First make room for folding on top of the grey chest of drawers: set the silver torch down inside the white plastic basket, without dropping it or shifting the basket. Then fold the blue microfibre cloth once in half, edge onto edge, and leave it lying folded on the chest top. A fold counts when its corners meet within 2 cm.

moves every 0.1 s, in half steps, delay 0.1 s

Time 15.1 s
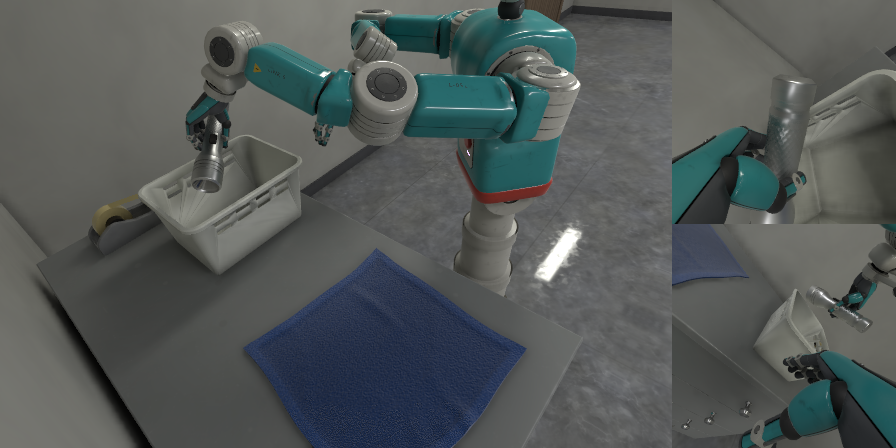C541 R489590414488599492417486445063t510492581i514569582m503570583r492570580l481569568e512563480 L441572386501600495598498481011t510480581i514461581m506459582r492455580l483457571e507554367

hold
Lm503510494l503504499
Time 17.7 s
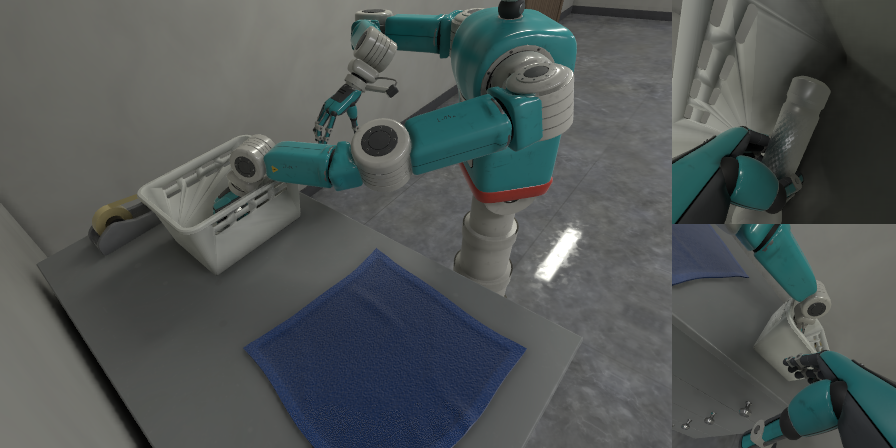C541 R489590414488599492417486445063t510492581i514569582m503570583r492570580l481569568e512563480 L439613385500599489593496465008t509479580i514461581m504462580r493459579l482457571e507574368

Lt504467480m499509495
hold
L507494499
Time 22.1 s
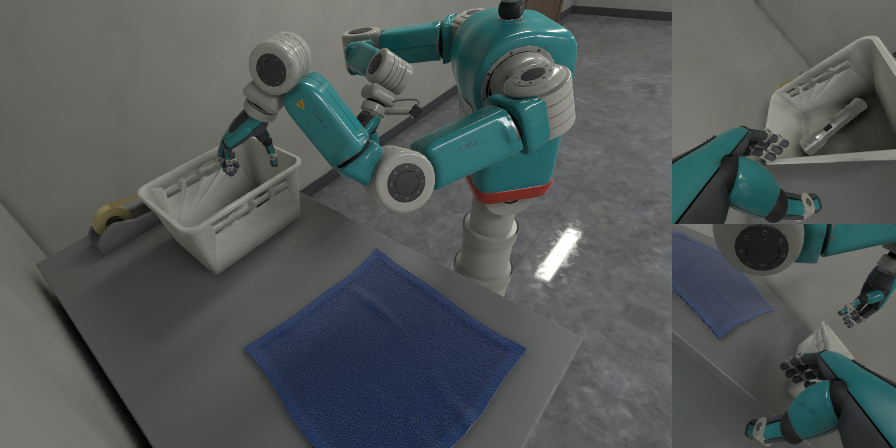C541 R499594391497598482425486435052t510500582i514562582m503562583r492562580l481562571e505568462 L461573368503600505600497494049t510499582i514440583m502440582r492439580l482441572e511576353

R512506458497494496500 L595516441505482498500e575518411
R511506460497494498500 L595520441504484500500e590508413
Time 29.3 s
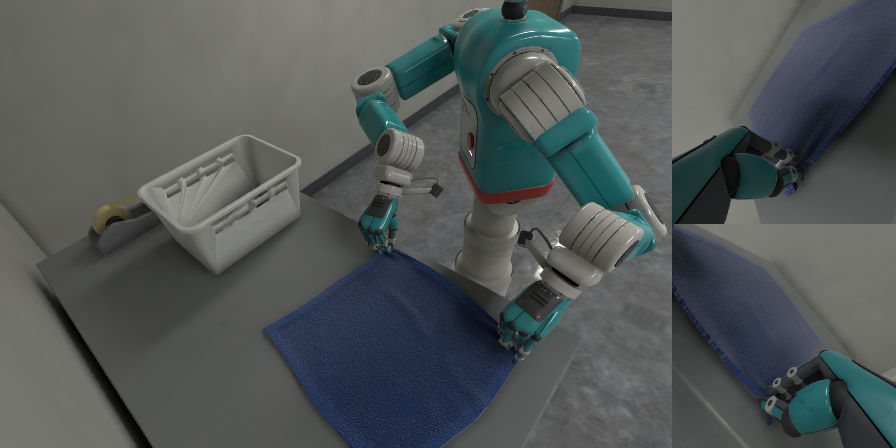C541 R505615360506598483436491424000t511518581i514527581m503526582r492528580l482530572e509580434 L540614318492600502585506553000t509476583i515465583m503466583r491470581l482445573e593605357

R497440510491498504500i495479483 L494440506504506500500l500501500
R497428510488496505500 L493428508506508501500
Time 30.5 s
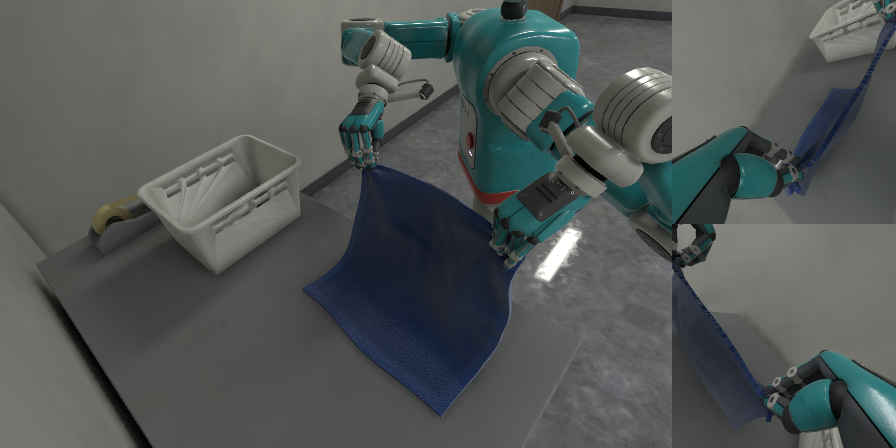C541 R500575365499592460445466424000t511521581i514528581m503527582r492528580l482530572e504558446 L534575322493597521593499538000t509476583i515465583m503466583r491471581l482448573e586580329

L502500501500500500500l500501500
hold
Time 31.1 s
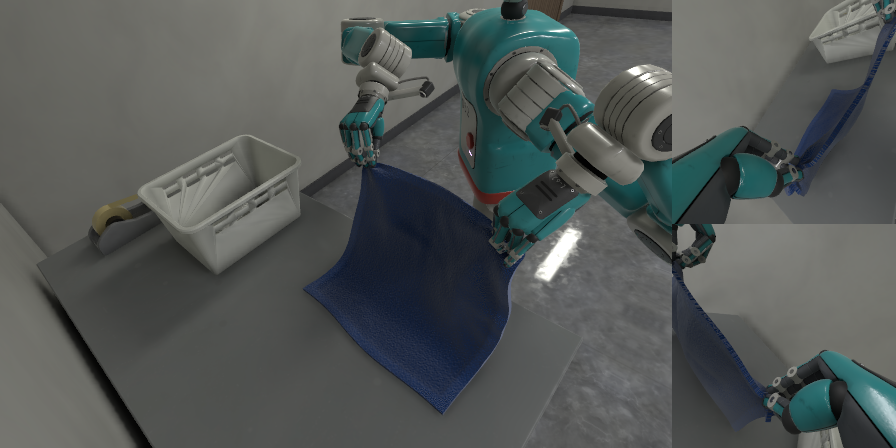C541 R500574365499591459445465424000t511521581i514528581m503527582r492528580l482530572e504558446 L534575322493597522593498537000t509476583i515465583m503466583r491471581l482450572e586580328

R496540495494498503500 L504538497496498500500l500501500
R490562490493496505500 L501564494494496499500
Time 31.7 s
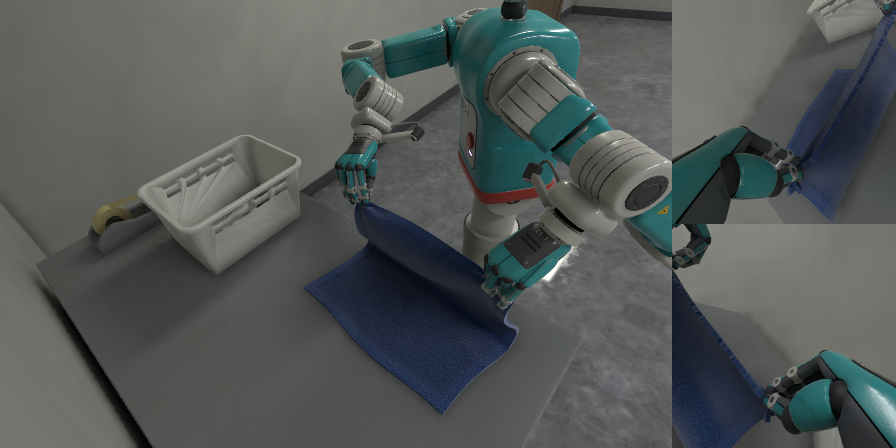C541 R496590360496588453449458425000t511521581i514528581m503527582r492528580l483530572e504570444 L532591318494598517591499541000t509476583i515465583m503466583r491471581l482451572e590588335

R455562466491496509500 L459562459492494498500
R457556467491496509500 L461556462492494498500l500502499
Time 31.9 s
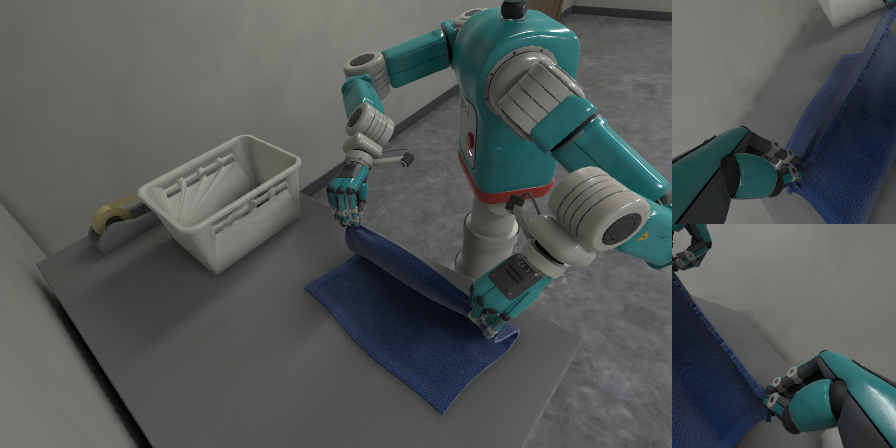C541 R492598356494586450452453426000t511521581i514528581m503527582r492528580l482530572e506576441 L528598314493599514590500543000t509476583i515465583m503466583r491471581l482452572e589589335

R464548471492496507500e521528454 L467548468493494501500
R472538480493498505500 L475536475495496502500l500502500
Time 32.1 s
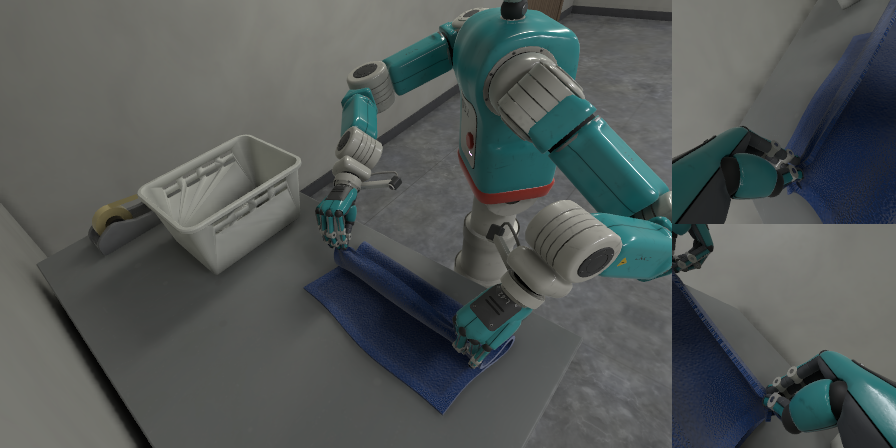C541 R487604352492584447455449427000t511521581i514528581m503527582r492528580l483530572e507579437 L523605310494599511589500545000t509475583i515465583m503466583r491471581l482453572e587590334

R480526487494500503500 L484524484496498500500l500503500
R490514494 L492512493
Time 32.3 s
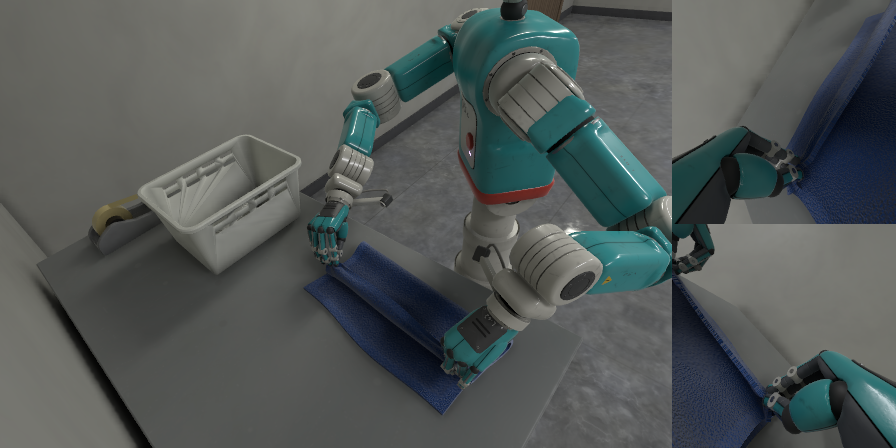C541 R483608349491583444456447428000t511521581i514528581m503527582r492528580l483530572e509581433 L520609307494599509589501546000t509475583i515465583m503466583r491471581l482454572e585590333

L499504497l500503500
R502498505 Ll500502500
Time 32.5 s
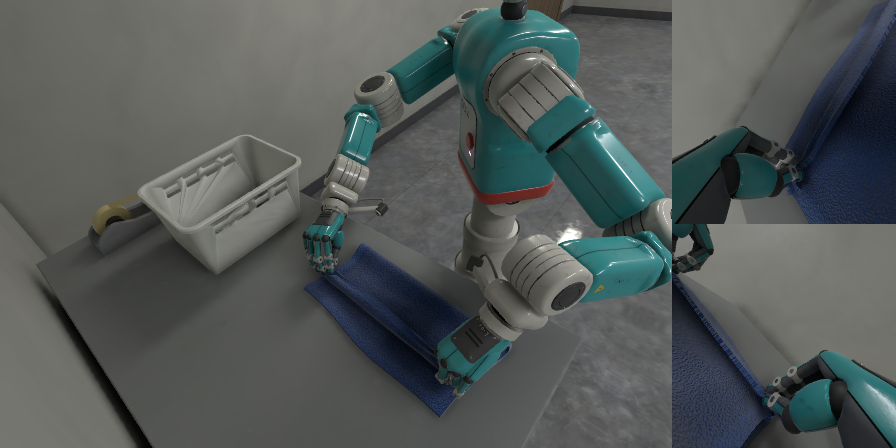C541 R481610348491582443457445428000t511521581i514528581m503527582r492528580l483530572e510581430 L518611306494600508589502546000t509475583i515465583m503466583r491471581l482456572e584590332

L503498502500498500500l500502500
Ll500502500
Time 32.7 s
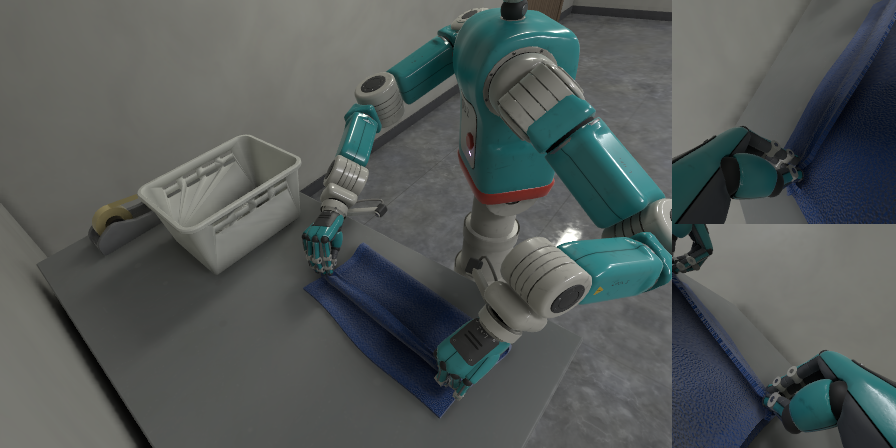C541 R481610348490582443457445428000t511521581i514528581m503527582r492528580l483530572e510581430 L518611305494600508589502546000t509475583i515465583m503466583r491471581l482457572e584590332

Ll500502500
Rt506535475i496481486m502491493r500502500l499502500 Lt508460467i497525484m501512492r500499499l500501500
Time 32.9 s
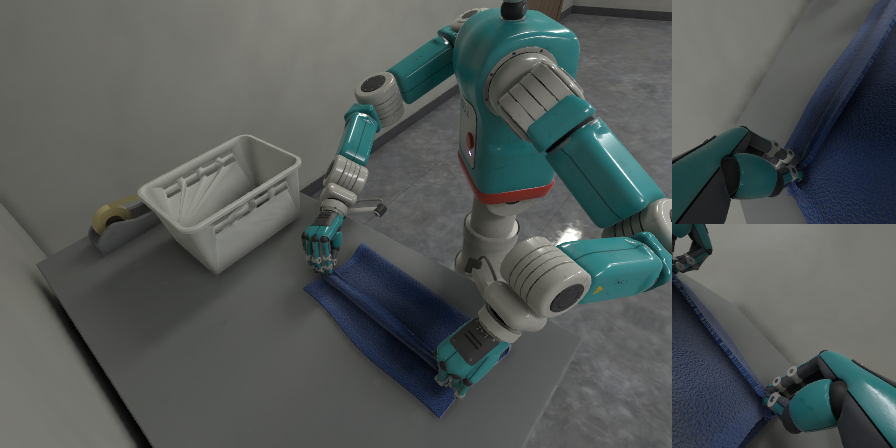C541 R481610348490582443457445428000t511521581i514528581m503527582r492528580l483530572e510581430 L518611305494600507588502547000t509475583i515465583m503466583r491471581l482458572e583590332

Rt503524488i499494495m500503498r499509501l498508501 Lt504474486i498511495m500502497r499491501l500497500
Rt500502500i500512502m500513501r499516501l498514501 Lt501499498i499494499m500491499r500485500l501495500
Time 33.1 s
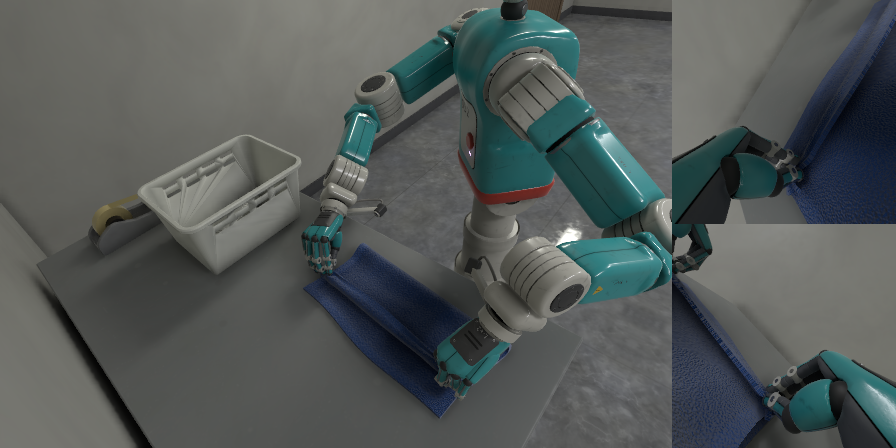C541 R481610348490582443457445428000t511521581i514529581m503527582r492529580l482531572e510581430 L518611305494600507588502547000t509475583i514465583m503466583r491470581l482459572e583590332

Rt499493501i500515501m499518501l500515500 Lt501510500i500489499m500488500l500495500
Rt500489501i500516500m500517500r501508499l501511499 Lt501513500i500489498m501489500l500496500
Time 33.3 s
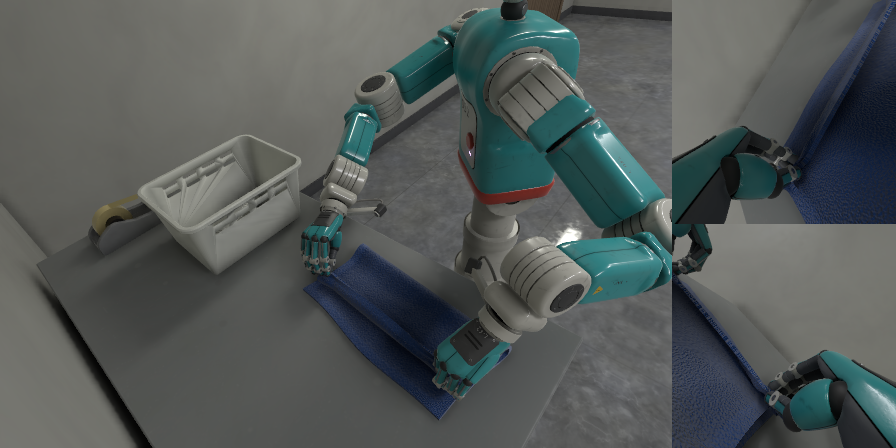C541 R481610348490582443457445428002t510524581i514536583m503535582r491539581l480540573e510581430 L518611305494600507588502547004t509474582i513461584m502460582r491461581l482455572e584590332

R505498503t499491501m500510500r501506499 Lt500513500m500494500r501494499l500497500
Ri500504500m501503500 Lt500505500i500497500m500499500
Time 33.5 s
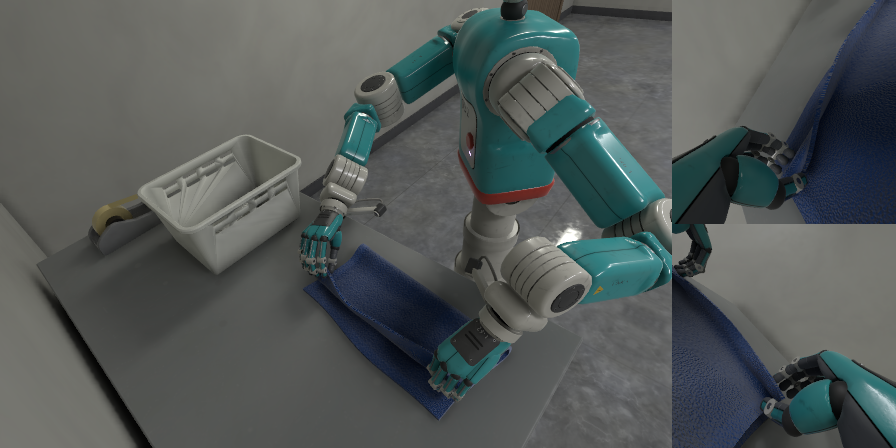C541 R481610348490582443457445428020t510516582i514546582m502546583r491544581l481547572e510581430 L519611305494600508588502547020t510483582i514454582m503453583r491456581l482453572e584590332

Rt500500501l500501500 Lt500501500i500501501
R505488503m500499500 L503488504t500496500i500500501r500503500l500503500
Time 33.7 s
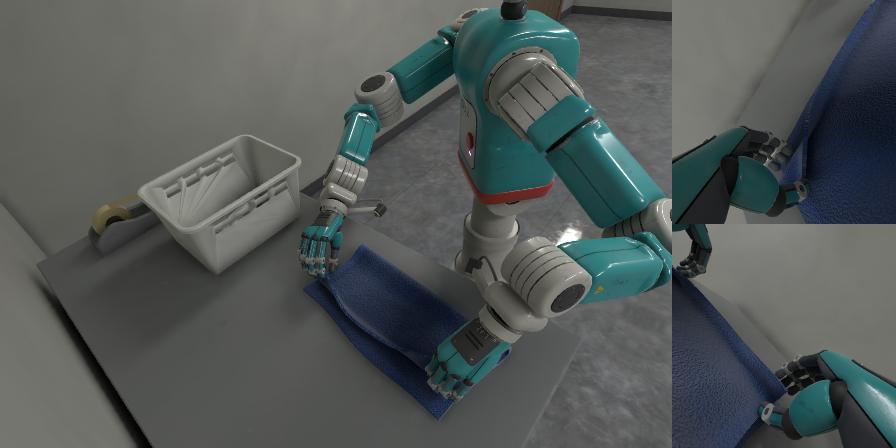C541 R481610348490582443457445428024t510514582i514548582m503548583r492547580l482548572e510581430 L519611305494600508588502547025t510487582i514452582m503453583r492453580l482452572e584590332

R505470503t500501500 L503470504t501486497i500505499m500503499l500504500
R504454505t500488500i500511500m500512500r500512500l500511500 L503454504t501490499i500502500m500500499r500501501l500501500
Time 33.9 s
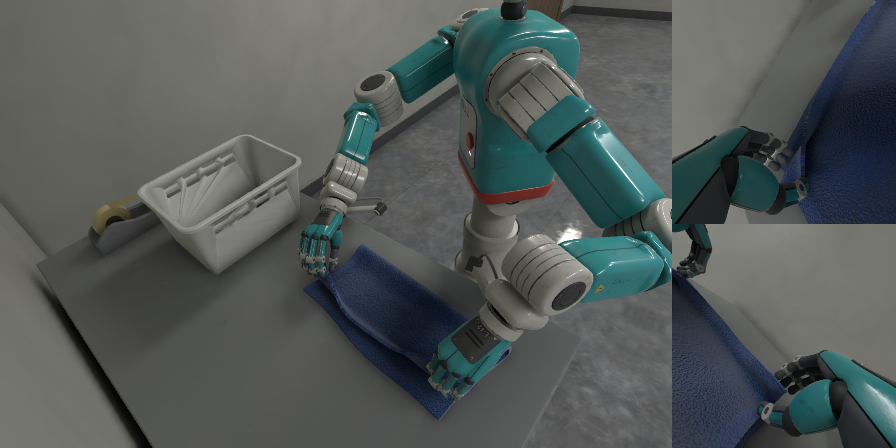C541 R481609348491582443457445428023t510515583i514547583m503547583r492547580l482548572e510581430 L519610305494600508588502547022t510484582i514452583m503453583r492454580l482453572e584590332

R505442507t500477499i500522500m500522501r500519501l500519496 L503442502t500506502i500492501m500490501r499489502l500492500
R508434511m500521500r500517500l500516496 L509434505t499526502i500482501m500479501r500478501l498480498
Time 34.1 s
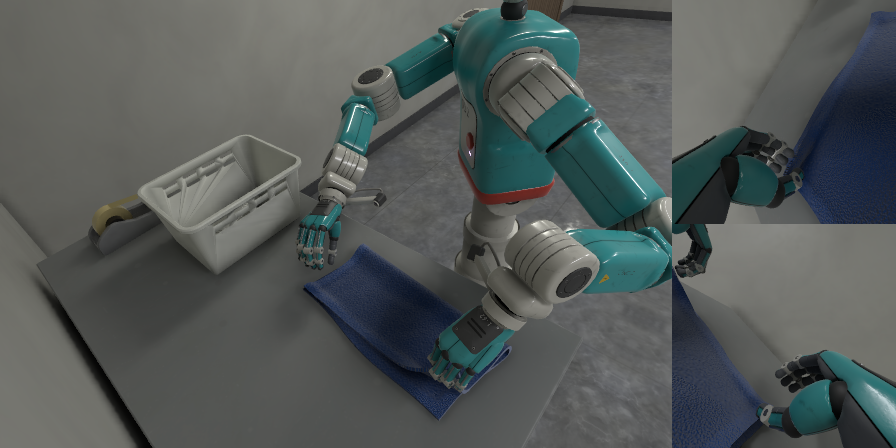C541 R481604348490582443457445428034t510509583i514553583m503553583r492554581l481555573e509578431 L519604305494600508588502547013t511477581i514455583m503454582r492455581l482454572e583589331

R511430517m500512499r500511499l501508496e487468520 L515428506t499530500i500480500m500478501l499481496
R510434519r500506499l500505497 L519434506t500521498i500485498m500486499r500485498l501488496
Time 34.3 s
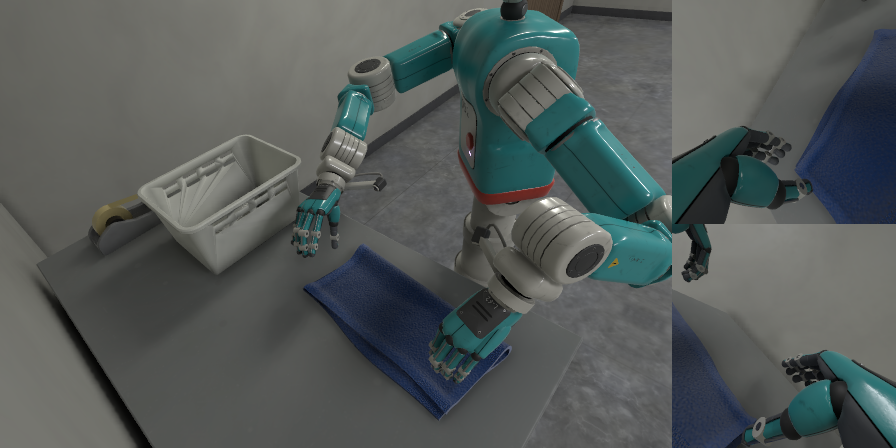C541 R481596349490582443457445428063t510494582i514568583m503568584r492565581l482565570e507574433 L520597306494600508588502547042t510493584i514442584m503440584r492440582l480441572e582587329

R511444517 L517446507l501494497
R508460514 L513460505
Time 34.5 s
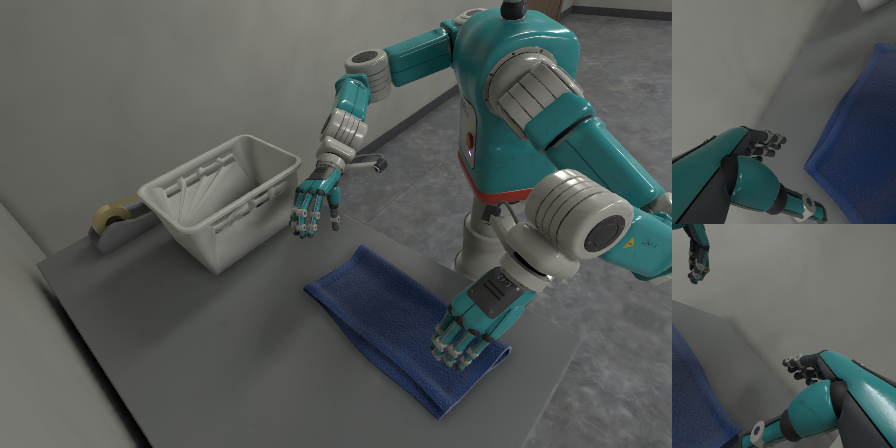C541 R482590351490582443457445428063t510492581i514568582m503570583r492569580l482566569e506571436 L521591306494600508588502547064t510506582i514433583m503431583r492432581l482435570e581585328

R506476510 L510474503
R504488505 L505486503
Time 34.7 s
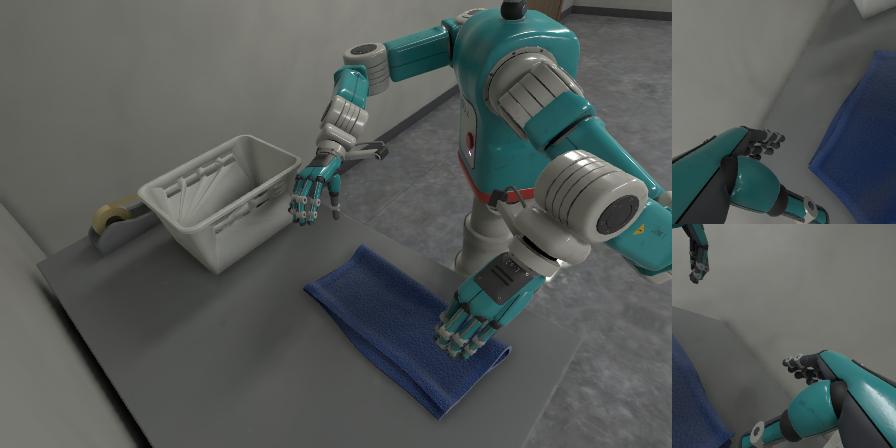C541 R483586352490582443457445428063t510492581i514568582m503570583r492570580l482567569e505568437 L522587306494600508588502547064t510508581i514431582m503430583r492430580l481432568e580584327

hold
hold
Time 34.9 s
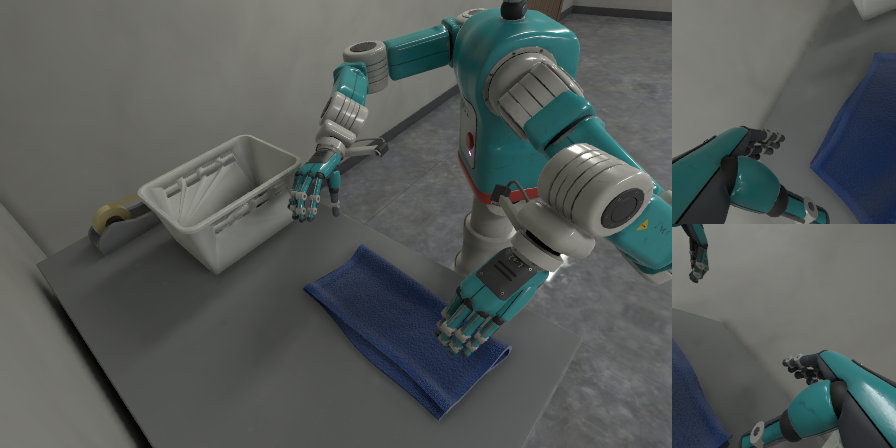C541 R483585352490582443457445428063t510492581i514568582m503570583r492570580l482567569e505567438 L523586306494600508588502547064t510508581i514431582m503430583r492430580l481431568e580583327

R504498505
hold
hold
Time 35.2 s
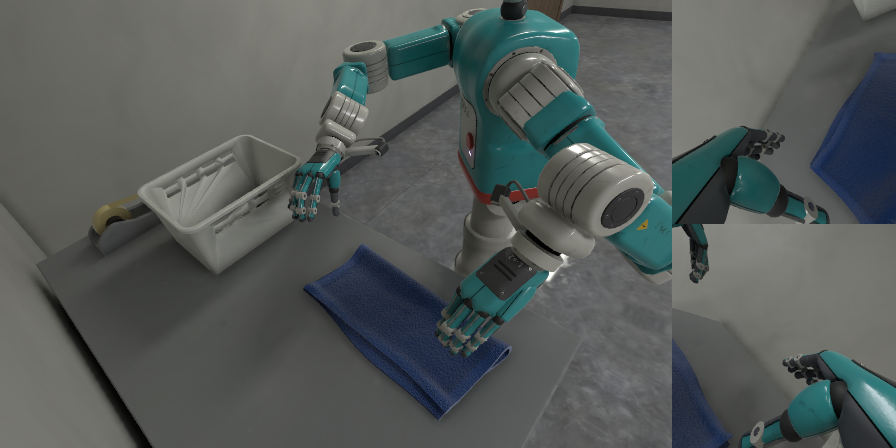C541 R483585352491582443457445428063t510492581i514568582m503570583r492570580l482567569e505567438 L523586306494600508588502547064t510508581i514431582m503430583r492430580l481431568e580583327

hold
hold
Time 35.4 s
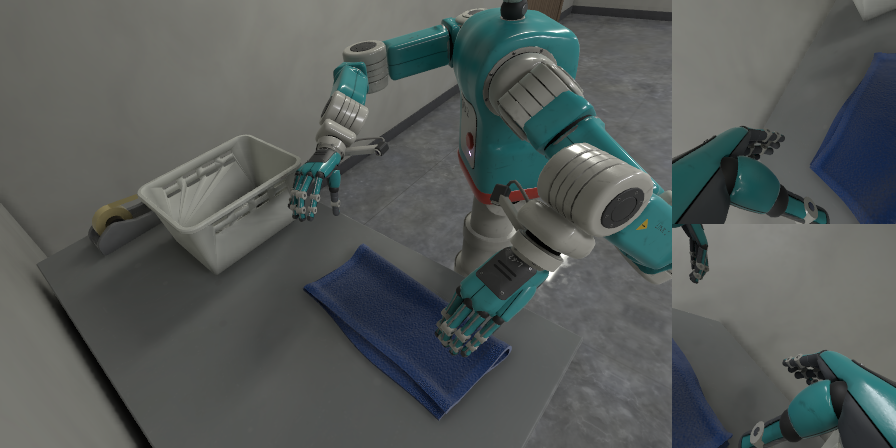C541 R483585352491582443457445428063t510492581i514568582m503570583r492570580l482567569e505567438 L523586306494600508588502547064t510508581i514431582m503430583r492430580l481431568e580583327

hold
hold
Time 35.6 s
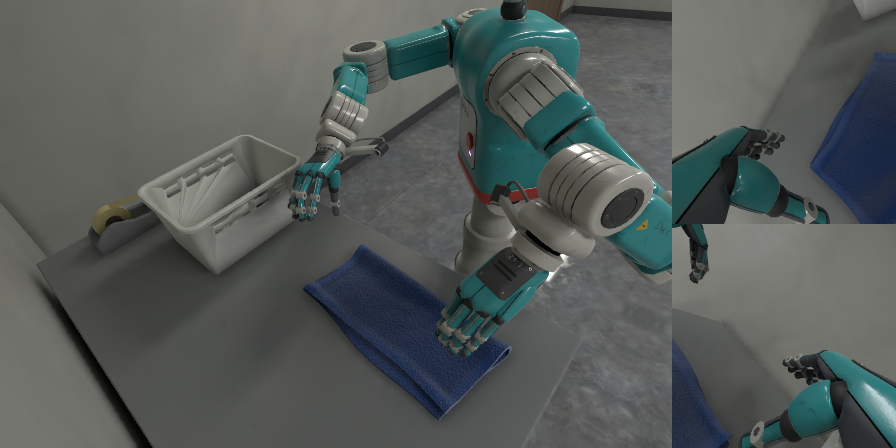C541 R483585352490582443457445428063t510492581i514568582m503570583r492570580l482567569e505567438 L523586306494600508588502547064t510508581i514431582m503430583r492430580l481431568e580583327

hold
hold
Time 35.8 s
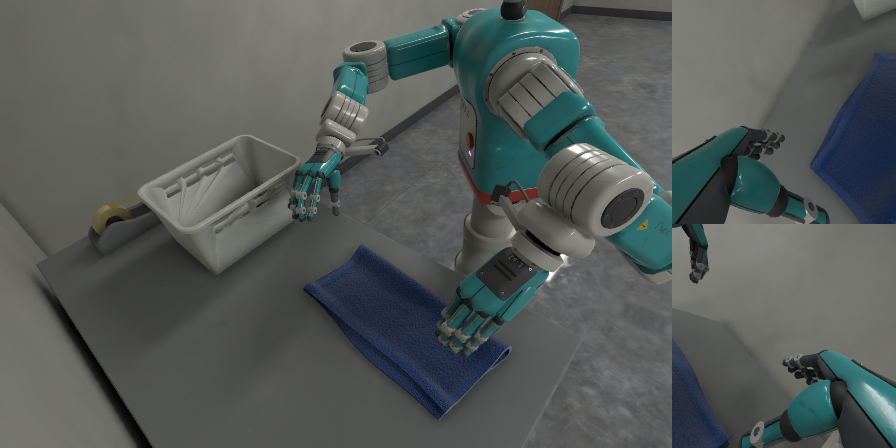C541 R483585352490582443457445428063t510492581i514568582m503570583r492570580l482567569e505567438 L523586306494600508588502547064t510508581i514431582m503430583r492430580l481431568e580583327

done
